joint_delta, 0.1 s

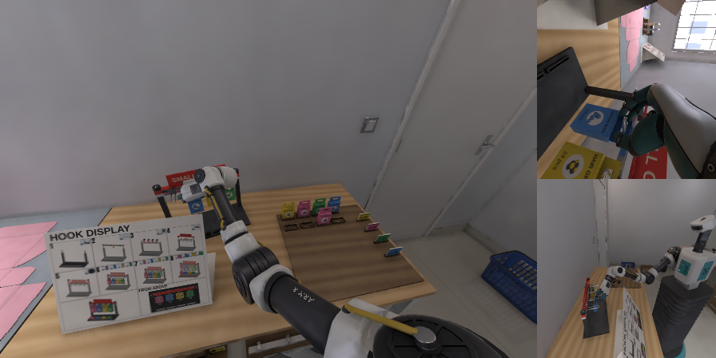R joints 51 -7 69 30 -71 -99, 728 -81 199, 75 -3 -66, 4 100 0, 25, tips 15 27 124, 24 67 125, 6 67 124, -10 40 65, -21 39 59. Torso joints 371. Base. Head -31 33. Camera 81 -48 672, 71 -43 -56, -51 -86 1

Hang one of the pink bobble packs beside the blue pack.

R508505488513498491505t500497501i500502500m500502501r500500502l500500501 B500500500
